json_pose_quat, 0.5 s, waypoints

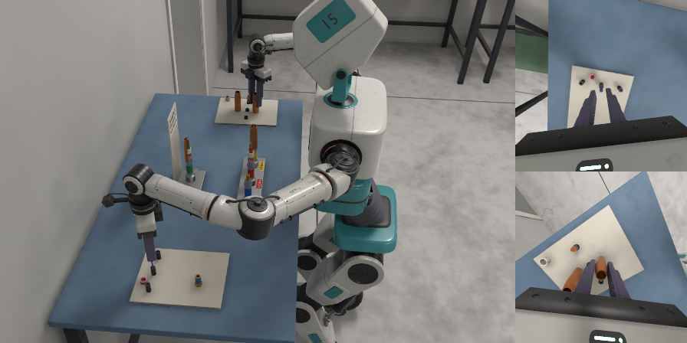R 408 -462 896, 0 0 -100, -82 57 0, 28. L 532 447 938, 0 0 -100, 41 -91 0, 24. Base. Camera 78 1370 2008, 13 -77 -62, -98 -18 1
{"right": {"position": [0.408, -0.462, 0.896], "rotation": [0.002, -0.463, 0.886, 0.001], "gripper": 0.028}, "left": {"position": [0.532, 0.447, 0.938], "rotation": [0.001, -0.978, -0.209, -0.001], "gripper": 0.024}, "base": [0.000, 0.000, 0.000]}

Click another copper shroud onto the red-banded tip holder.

{"right": {"position": [0.407, -0.458, 0.920], "rotation": [0.002, -0.517, 0.856, 0.001], "gripper": 0.000}}
